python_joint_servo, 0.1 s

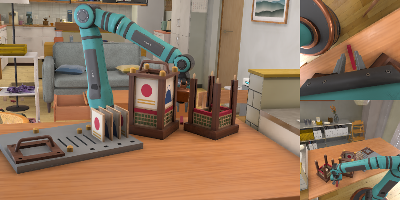R joints -42 -16 132 0 63 73, 360 265 51, 1 0 -100, 52 85 1, 28. Camera 1846 -696 519, -86 45 -24, 46 89 3
arm.servo_j([-0.727, -0.273, 2.297, -0.006, 1.107, 1.279])
arm.gripper.move(0.028)

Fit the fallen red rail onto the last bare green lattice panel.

arm.servo_j([-0.726, -0.267, 2.305, -0.006, 1.094, 1.278])
